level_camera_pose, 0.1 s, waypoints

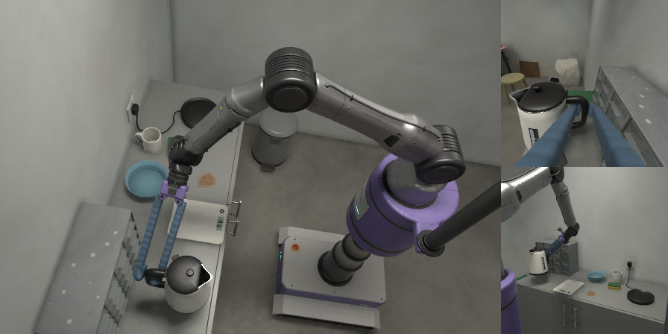R -155 1325 382, -23 59 -77, -96 -2 27, 23. Camera 1549, 11 85 52, 99 -13 0
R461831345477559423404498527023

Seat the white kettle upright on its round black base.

R463830351477559423404500529000
